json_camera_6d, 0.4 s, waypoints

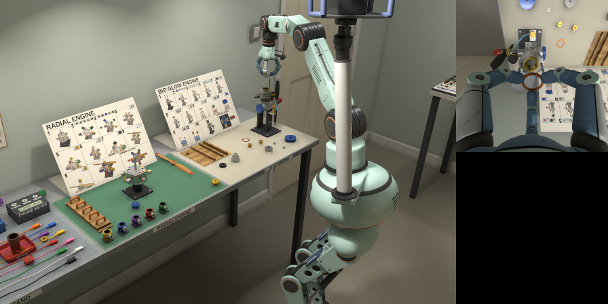R 184 -362 2297, -2 88 48, -96 11 -24, 32, tips 0 -23 132, 21 12 132, -21 12 132. Base. Camera 1871, 2 -88 -48
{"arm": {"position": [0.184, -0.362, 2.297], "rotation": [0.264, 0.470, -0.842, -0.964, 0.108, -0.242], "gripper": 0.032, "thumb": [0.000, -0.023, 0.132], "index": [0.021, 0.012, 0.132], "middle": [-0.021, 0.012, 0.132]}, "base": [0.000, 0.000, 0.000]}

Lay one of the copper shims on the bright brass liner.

{"arm": {"position": [0.184, -0.355, 2.301], "rotation": [0.264, 0.471, -0.842, -0.964, 0.111, -0.241], "gripper": 0.017, "thumb": [0.000, -0.021, 0.131], "index": [0.017, 0.010, 0.130], "middle": [-0.017, 0.010, 0.130]}, "base": [0.000, 0.001, 0.000]}
